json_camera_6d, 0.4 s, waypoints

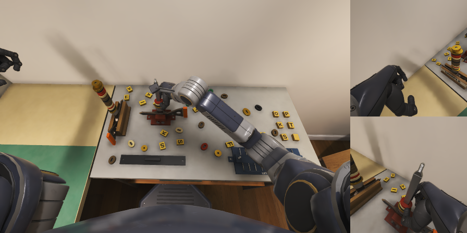R -62 -61 637, -38 52 76, -18 -85 49, 12, tips 18 28 107, 18 65 108, 6 46 62, -10 43 56, -22 42 51. L -491 -117 454, 9 51 86, -19 85 -49, 26, tips 16 -19 107, 16 -75 108, 6 -44 74, -10 -40 66, -21 -39 59. Base. Head 1 60. Camera 1414, 0 -50 -87
{"right": {"position": [-0.062, -0.061, 0.637], "rotation": [-0.907, -0.051, -0.418, -0.180, -0.851, 0.494], "gripper": 0.012, "thumb": [0.018, 0.028, 0.107], "index": [0.018, 0.065, 0.108], "middle": [0.006, 0.046, 0.062], "ring": [-0.010, 0.043, 0.056], "little": [-0.022, 0.042, 0.051]}, "left": {"position": [-0.491, -0.117, 0.454], "rotation": [0.978, 0.121, -0.171, -0.191, 0.852, -0.488], "gripper": 0.026, "thumb": [0.016, -0.019, 0.107], "index": [0.016, -0.075, 0.108], "middle": [0.006, -0.044, 0.074], "ring": [-0.010, -0.040, 0.066], "little": [-0.021, -0.039, 0.059]}, "base": [0.000, 0.000, 0.000], "head": [0.016, 1.047]}

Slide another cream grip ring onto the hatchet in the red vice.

{"right": {"position": [-0.025, -0.069, 0.634], "rotation": [-0.879, 0.067, -0.472, -0.317, -0.822, 0.473], "gripper": 0.024, "thumb": [0.017, 0.019, 0.108], "index": [0.017, 0.075, 0.108], "middle": [0.006, 0.044, 0.069], "ring": [-0.009, 0.040, 0.059], "little": [-0.022, 0.042, 0.054]}, "left": {"position": [-0.491, -0.117, 0.453], "rotation": [0.978, 0.121, -0.172, -0.191, 0.851, -0.488], "gripper": 0.025, "thumb": [0.016, -0.019, 0.108], "index": [0.017, -0.075, 0.108], "middle": [0.006, -0.044, 0.074], "ring": [-0.010, -0.040, 0.066], "little": [-0.021, -0.039, 0.059]}, "base": [0.000, 0.000, 0.000], "head": [0.016, 1.047]}
